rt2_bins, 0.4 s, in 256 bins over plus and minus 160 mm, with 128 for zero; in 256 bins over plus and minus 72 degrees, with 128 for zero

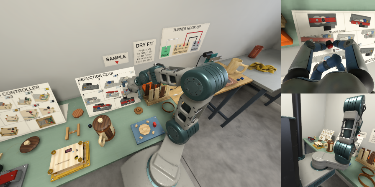R 578 13 174, 59 30 -75, 45 64 62, 33, tips 0 -20 157, 34 0 161, 0 32 158, 24 0 98. Base. Camera 16 133 698, 65 -26 -71, -37 -93 0

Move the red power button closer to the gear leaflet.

0 104 159 110 131 129 127 205 128 128 128 128 128 128 128 128 128 128 128 128 128 128 128
